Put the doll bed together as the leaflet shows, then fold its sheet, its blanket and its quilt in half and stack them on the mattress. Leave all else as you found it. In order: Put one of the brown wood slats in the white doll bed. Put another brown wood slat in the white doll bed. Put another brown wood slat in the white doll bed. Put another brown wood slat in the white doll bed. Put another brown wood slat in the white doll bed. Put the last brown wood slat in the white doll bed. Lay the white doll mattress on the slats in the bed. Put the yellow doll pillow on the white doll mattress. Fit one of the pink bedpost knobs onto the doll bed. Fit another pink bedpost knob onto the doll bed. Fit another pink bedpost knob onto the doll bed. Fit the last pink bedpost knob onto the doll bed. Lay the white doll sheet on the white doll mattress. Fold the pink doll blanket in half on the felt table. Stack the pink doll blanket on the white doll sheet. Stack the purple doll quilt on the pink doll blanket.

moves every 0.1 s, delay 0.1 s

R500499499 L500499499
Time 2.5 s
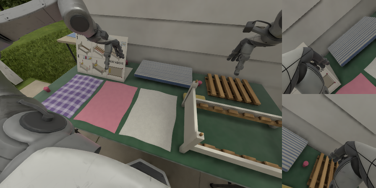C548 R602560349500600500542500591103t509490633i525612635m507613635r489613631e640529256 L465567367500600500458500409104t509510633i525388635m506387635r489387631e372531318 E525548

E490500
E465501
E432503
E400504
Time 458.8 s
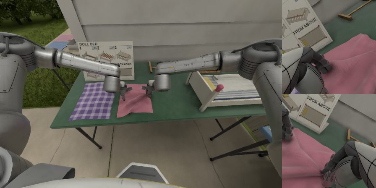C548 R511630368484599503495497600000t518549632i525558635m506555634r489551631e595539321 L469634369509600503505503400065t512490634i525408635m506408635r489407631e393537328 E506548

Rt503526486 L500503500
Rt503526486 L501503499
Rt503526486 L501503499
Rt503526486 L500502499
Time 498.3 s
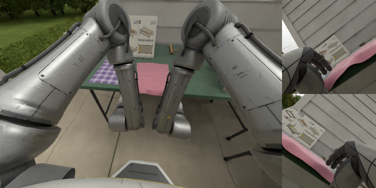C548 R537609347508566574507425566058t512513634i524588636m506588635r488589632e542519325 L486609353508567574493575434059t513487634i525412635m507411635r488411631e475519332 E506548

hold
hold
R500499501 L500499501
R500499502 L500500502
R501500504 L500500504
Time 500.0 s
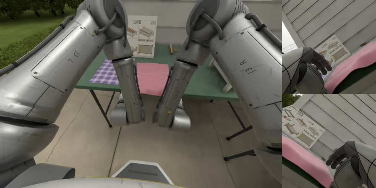C548 R538607352508566574507425566058t512513634i524588636m506588635r488589632e544515324 L486607358508567574493575434059t513487634i525412635m507411635r488411631e473515331 E506548

R500492497e493489495 L500491496e506490495
R500491497499500500500e491489495 L500491497499500500500e507488493
R500491497499500500500e492488494 L500491497e507487493
R500492498e496489495 L500491498499500500500e503488494
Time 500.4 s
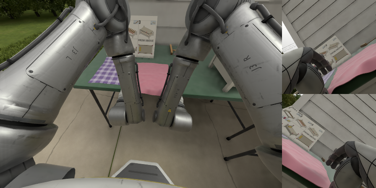C548 R538604351508567573507426567058t512513634i524588636m506588635r488589632e541510322 L486604357508567574493574433059t513487634i525412635m507411635r488411631e475511329 E506548

R500493500499500500500 L500492500
R500494501 L500493501499500500500
R500494501499500500500 L500495501
L500496501499500501500
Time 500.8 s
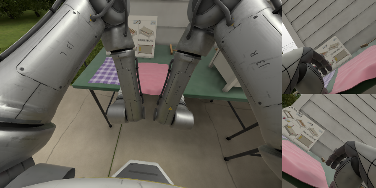C548 R538601351508569572507427568058t512513634i524588636m506588635r488589632e541506320 L486601357508569572493573432059t513487634i525412635m507411635r488411631e475506327 E506548

hold
hold
hold
Rt500502500i500498500m500498500r500498500 Lt500498500i500502500m500502500r500502500
Rt501505500i500495500m500495500r500495500 Lt501495500i500505500m500505500r500505500
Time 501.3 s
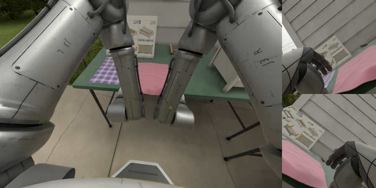C548 R538600351508569572507428569058t512513634i524588636m506588635r488589632e541504319 L486600357507569572493572431059t513487634i525412635m507411635r488411631e475504326 E506548

Rm500495500r500495500 Lr500505500
Rt501504500i500495500m500495500r500495500 Lt501495500i500505500m500505500r500505500
Rt501504500i500495500m500495500r500495500 Li500505500m500505500r500505500
Rt501504500i500494500m500495500r500495500 Lt501497500m500505500r500505500
